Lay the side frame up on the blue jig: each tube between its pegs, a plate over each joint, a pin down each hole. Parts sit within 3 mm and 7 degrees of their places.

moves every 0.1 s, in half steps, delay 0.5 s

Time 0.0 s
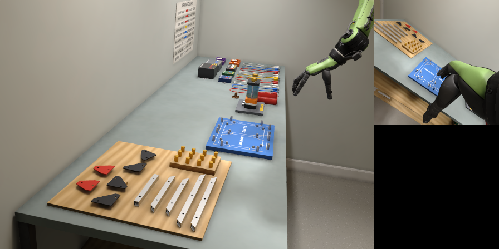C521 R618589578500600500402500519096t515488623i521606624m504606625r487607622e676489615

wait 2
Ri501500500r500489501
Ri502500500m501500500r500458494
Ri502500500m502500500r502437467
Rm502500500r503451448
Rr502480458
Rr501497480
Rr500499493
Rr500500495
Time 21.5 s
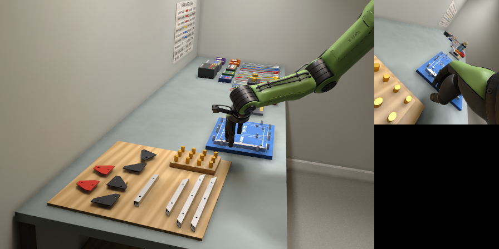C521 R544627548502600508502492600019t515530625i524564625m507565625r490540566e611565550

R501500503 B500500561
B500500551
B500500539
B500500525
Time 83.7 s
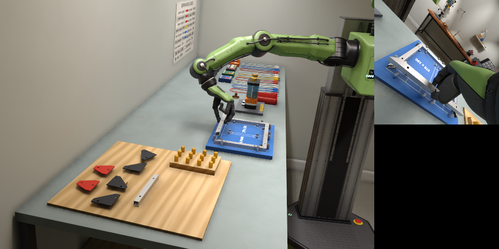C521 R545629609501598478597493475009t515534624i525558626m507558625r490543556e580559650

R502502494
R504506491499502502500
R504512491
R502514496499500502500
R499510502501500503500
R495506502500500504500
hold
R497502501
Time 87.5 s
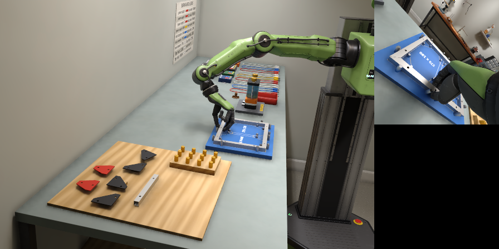C521 R545637608494597478597500475010t515533624i524558626m507558625r490543556e580560650

Ri500503500
R500492500501500498500i500502500
R500482500500500496500
R501472498500498496500r500499503
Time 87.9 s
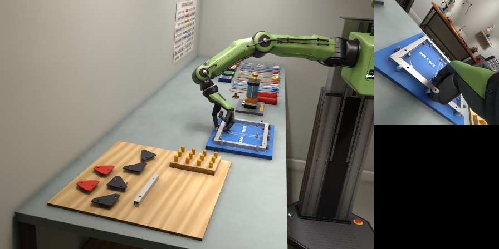C521 R544637608494597478597500475016t515530624i525561625m507562625r490543556e580560650

R500466500500498496500r500497506
R500462500500498494500i499500500r500497507
R500462500500498494500r500499505
R500476500500500496500m499500500r500500504
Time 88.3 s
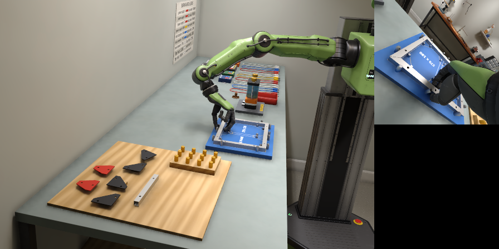C521 R544637608495598479597500475020t515529624i524564625m507564625r490543556e580560650

R500490500t500501500
hold
hold
hold
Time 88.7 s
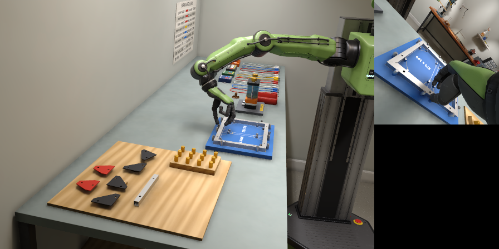C521 R544630608499598478597496476020t515529624i524565625m507564625r490541562e580559649

B504500500
B512500498
B522500495
R500502496 B531500492
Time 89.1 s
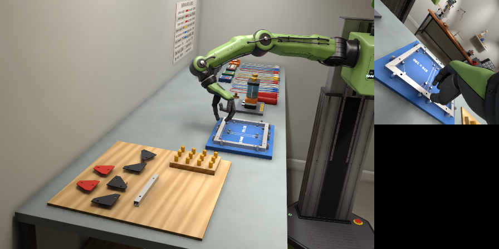C521 R544627608500598478597494476020t515530624i524565625m506564625r490541565e580558649

B539500490
B547499488
B553499486
B559499486
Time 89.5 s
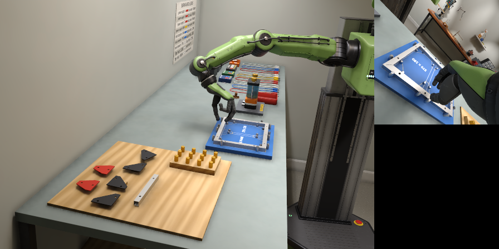C521 R544627606500598478597494475019t515530624i524565625m506564625r490541565e580558647

B565499486
B569499484
B572499484
B572499483
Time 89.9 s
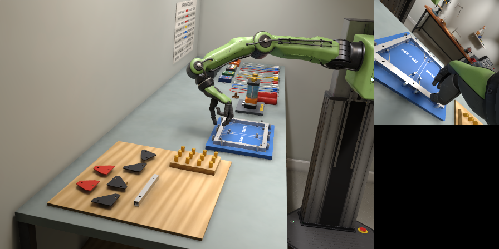C521 R540627594500598478596494472019t515530624i524565625m506564625r490541565e578558635

B573499483
B572499483
B570499484
B567499484
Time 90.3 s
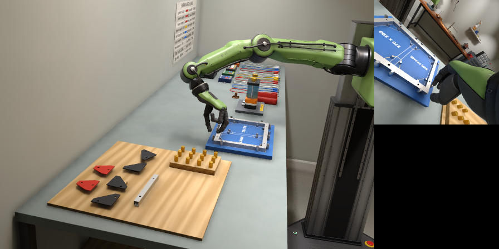C521 R533627574499598478595494468019t515530624i524565625m506564625r490541565e573558615

B563499485
B558499486
B551499488
B544499490
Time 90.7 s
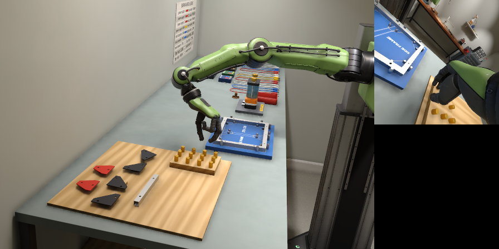C521 R525627553498598478593494464019t515530624i524565625m506564625r490541565e566558591

B535499493
B527500495
B518500497
B509500498
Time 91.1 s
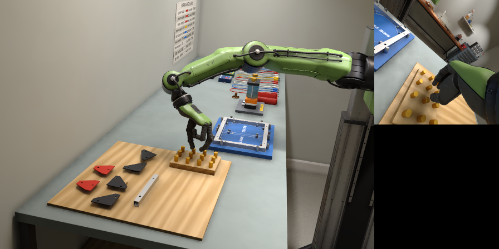C521 R517627535497598479591494460019t515530624i524565625m506564625r490541565e560558571

hold
hold
hold
hold
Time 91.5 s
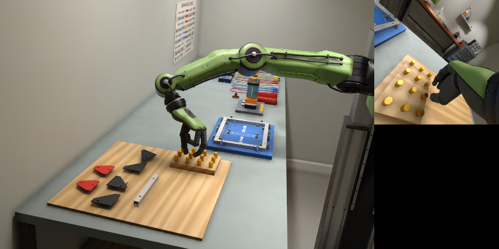C521 R512627525496598479590494458019t515530624i524565625m506564625r490541565e555558560

hold
hold
hold
R498500495497506501500
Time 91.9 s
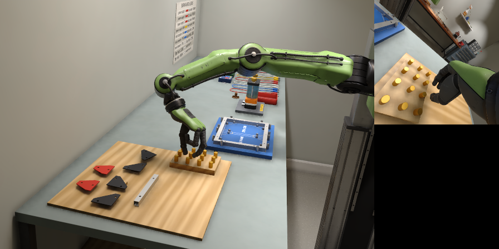C521 R512627525496598478590494458019t515530624i524565625m506564625r490541565e555558558

R493500486496514500500
R488500478495522502500
R483498473493528501500
R479498467491534501500
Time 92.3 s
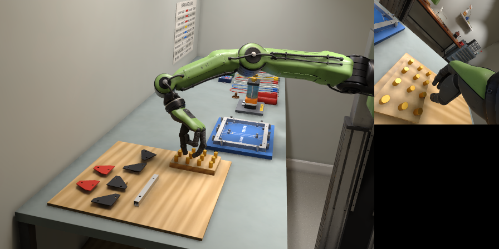C521 R512627525496598478590494457019t515530624i524565625m506564625r490541565e555558558

R476500464490536502500
R474500463490538502500
R474500463489538500500
R474498463489538500500
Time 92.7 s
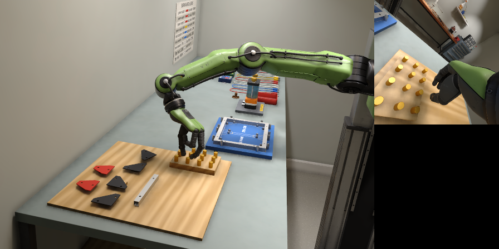C521 R510627522493597476585494448019t515530624i524565625m506564625r490541565e555558560

R474498463489536500500
R472498462489536500500
R472500464489536500500
R473500465489536500500
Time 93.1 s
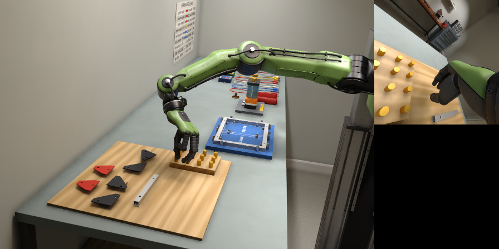C521 R504627514485595473568490428019t515530624i524565625m506564625r490541565e555558564

R473498465487536499500
R475498466487536499500
R476500468487536499500
R476498468487536499500
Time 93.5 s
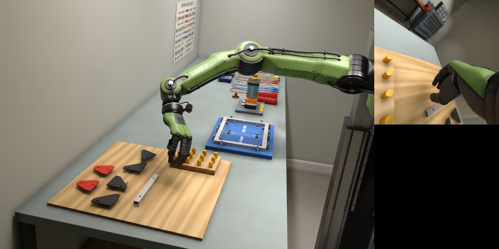C521 R499626506478593471547484413019t515530624i524565625m506564625r490541565e555559567

R477498471486536498500
R478498474485536500500
R480500474487536501500
R483498478486536503500
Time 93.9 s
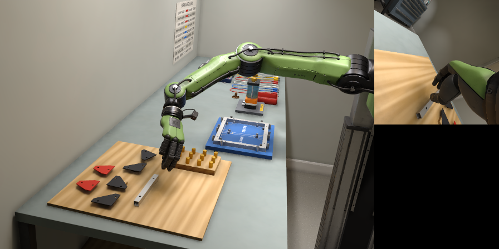C521 R493626499471591470523476406019t515530624i524565625m506564625r490541565e556560569

R486500481484534502500
R487500484484534502500
R488500486484534502500
R492498488484536502500
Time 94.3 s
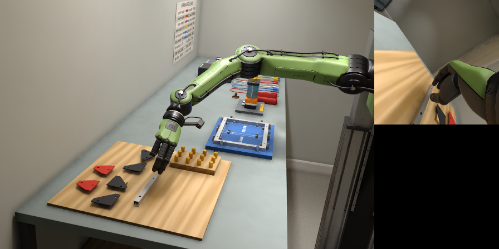C521 R488626493464588470498467406019t515530624i524565625m506564625r490541565e556562572

R495498491484534502500
R499498493485534505500
R500500496486536503500
R501504498487536501500
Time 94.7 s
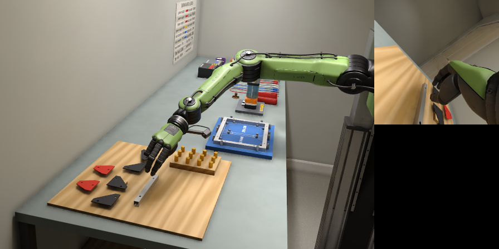C521 R485626490456585471475457413019t515530624i524565625m506564625r490541565e556566574

R499508497487536499500
R500512494488536497500
R501512492492536494500
R500510489493536491500
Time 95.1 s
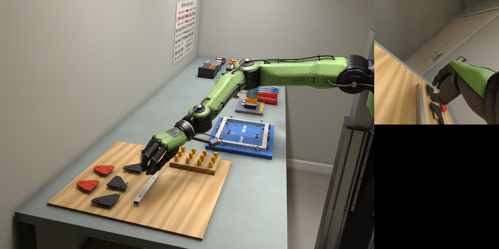C521 R484625488447580473456447428019t515530624i524565625m506564625r490541565e557574577

R498506490495536487500
R495504491495534485500
R492500492497534481500
R491498496498532480500
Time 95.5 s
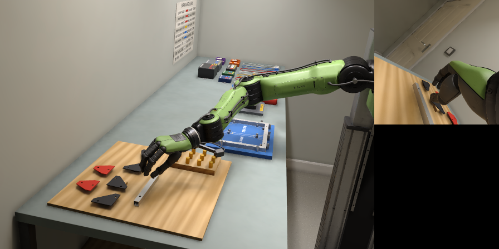C521 R484627488442579481438442447019t515530624i524565625m506564625r490541565e561589576

R492496499496532479500
R491496501497530477500
R490496502497528477500
R490496504495528476500
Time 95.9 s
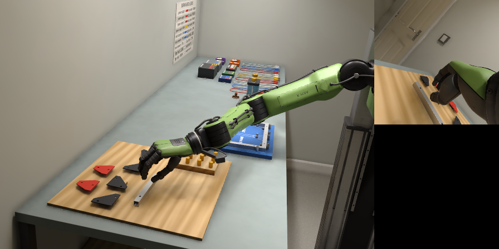C521 R483629486447584492422448466019t515530624i524565625m506564625r490541565e564603565

R491500507496528474500
R492502510494528474500
R495506511494526474500
R495510513494526474500
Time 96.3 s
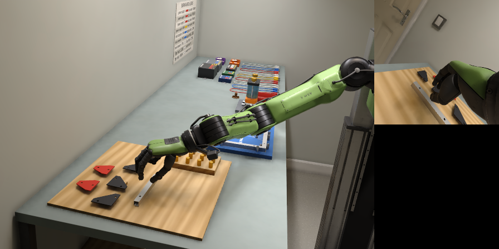C521 R482629486461592500409461487019t515530624i524565625m506564625r490541565e566606551

R497512512494524474500
R500512511494518478500
R501510509496514483500
R502506505496508490500
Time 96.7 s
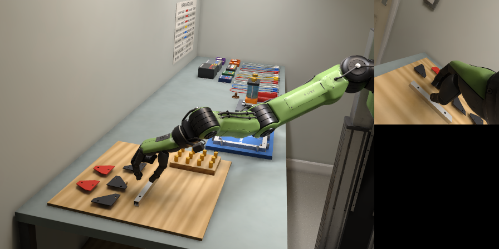C521 R480630487479598502403479507019t515530624i524565625m506564625r490541565e566602539

R501502503498506495500
hold
hold
R500500500500500500500
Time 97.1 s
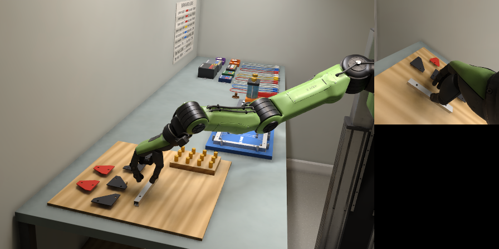C521 R481632489497600499403497522019t515530624i524565625m506564625r490541565e565595530

hold
hold
hold
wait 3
R501498498
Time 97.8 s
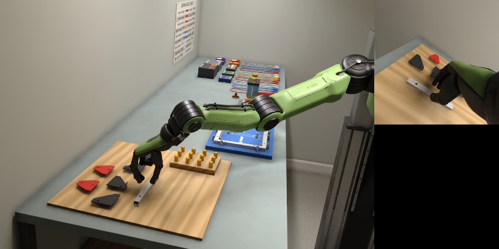C521 R481633490501600498403501526019t515530624i524565625m506564625r490541565e565592528

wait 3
R499512502
R501524503
R501530503
R500526500
R500518500
R500512500
R500506500
hold
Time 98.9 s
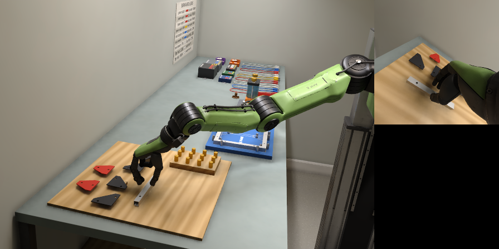C521 R481635490501600498403501526019t515530624i524565625m506564625r490541565e565593528

hold
Rt500505500i500495500m500495500
hold
Rt500505500i500495500m500495500
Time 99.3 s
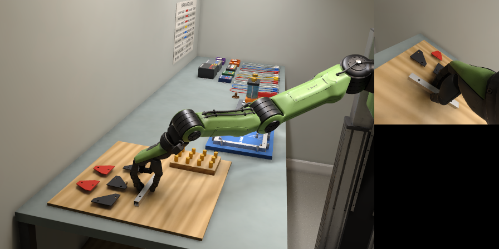C521 R481639490501600498403501526019t515530624i524565625m506564625r490541565e565594528

Rt500499500i500495500m501500500
Rt500505498i500498499m500497499
Rt501514495i499495498m500494497r500500498
Rt502522492i498492497m499491496r500500497
Rt502521492i498491496m499490495
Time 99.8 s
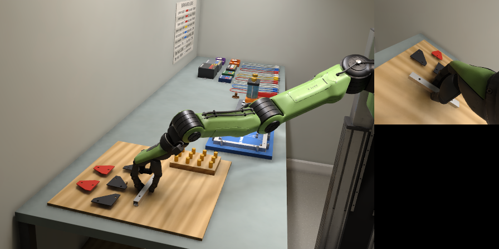C521 R481640490501600498403501526013t515533625i524561625m506561626r490541565e566594528

Rt502520493i498490496r500500497
Rr500500497
R500492500
R500482500r500501497
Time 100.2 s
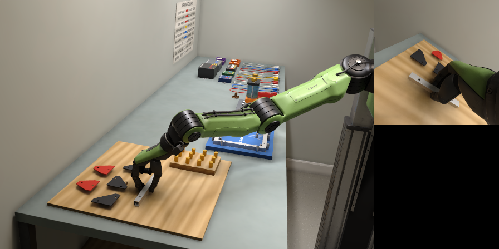C521 R481640490501600498403501526011t515533624i524560625m506560625r490541565e566594528

R500470500
R501462498
R503454499r500501498
R500448500
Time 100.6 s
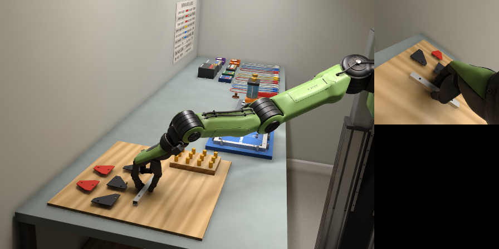C521 R481640490501600498403501526010t515535624i523560625m506559625r490541561e566594528

R500458500
hold
hold
R500500500
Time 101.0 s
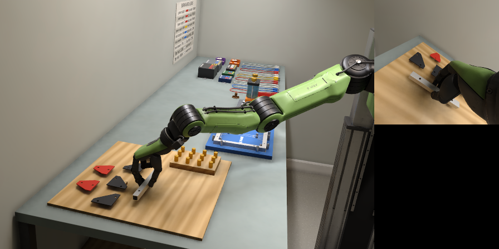C521 R481635490501600498403501526010t515535624i523560625m506559625r490542558e565593528

hold
R507498494502498501500
R519498486502494505500
R535498473505490509500
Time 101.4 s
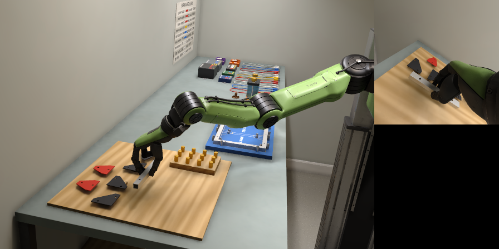C521 R481627490501600498403501526010t515535624i523560625m506559625r490542557e564591528

R551498467505486513500
R566498462506482516500
R578500463504480517500
R587498467504476517500
R594498472501474518500
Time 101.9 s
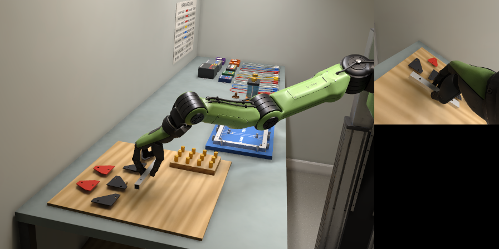C521 R482627488499600499403500524010t515535624i523560625m506559625r490542556e564592529

R595496479500472520500
R592496486499470519500
R583496493496470520500t501520493r500501499
R572498500493470521500
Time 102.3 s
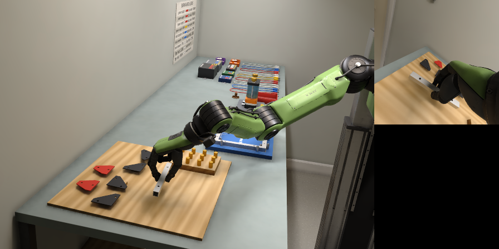C521 R495627481488599502402488512010t515535624i523560625m506559625r490542556e568604535

R561500504492470520500
R555500503492470518500
R549500503493470517500
R540500504491468516500
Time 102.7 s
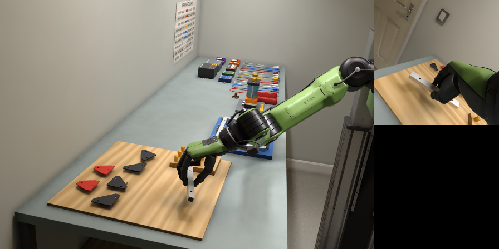C521 R513626477474597499404474493010t515535624i523560625m506559625r490542556e571613546

R529500503492468514500
R520498504494466510500
R514500497497464507500
R512504488501464503500
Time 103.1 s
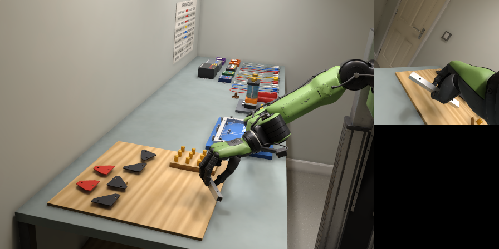C521 R526625478461591487412459474010t515535624i523560625m506559625r490543556e570613562

R507504477503464497500
R504504469508466492500
R499504461511466489500
R494502452515468491500
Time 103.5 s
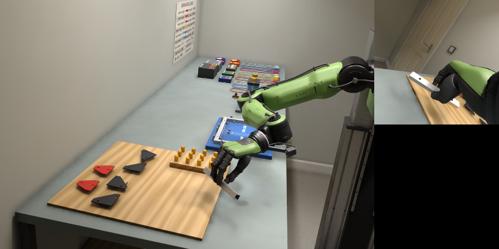C521 R532625478456586473425449458010t515535624i523560625m506559625r490543556e564598577

R490500452517468490500
R488500456517470490500
R488498462518470488500
R489494469517470490500
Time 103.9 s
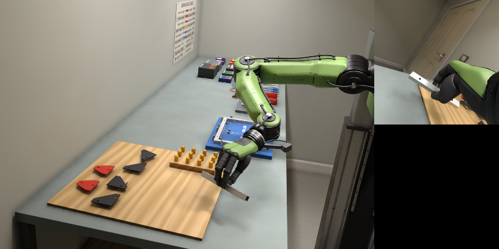C521 R534625474465587464438450439010t515535624i523559625m506559625r490543556e556567575

R488486476517470490500
R487478484516468492500
R487468490516468492500
R486462496514466493500
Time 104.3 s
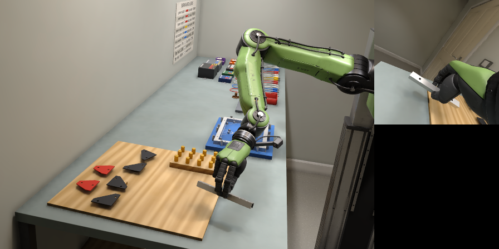C521 R533626465480592468451462421010t515535624i523559625m506559625r490543556e556546558

R488454502513466495500
R491450507511466494500
R494444510513466495500
R496444516513466495500
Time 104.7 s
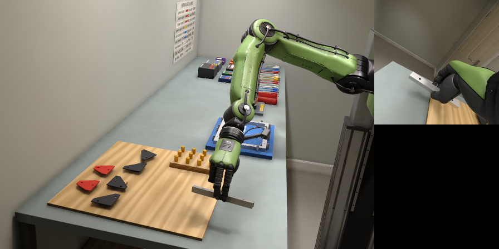C521 R531624460493597477468476408010t515535624i523559625m506559625r490543556e559539549

R498446516513470495500
R498456516510476496500
R499470513507484499500
R501486507503492499500
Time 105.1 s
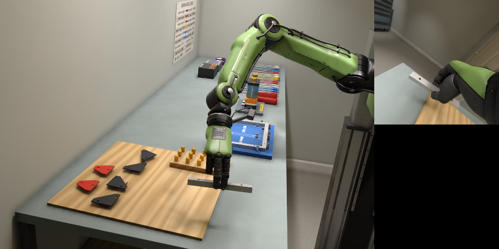C521 R528615460501599486490486401010t515535624i523559625m506559625r490543556e560534545

hold
hold
hold
B500500497
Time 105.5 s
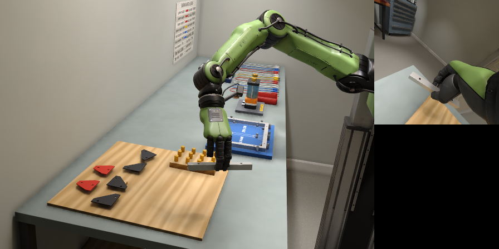C521 R528604464507600495511494401010t515535624i523559625m506559625r490543556e562531541

B500500486
B500500470
R498500504 B500500453
R496500505 B500500440
Rt500519493 B500500431
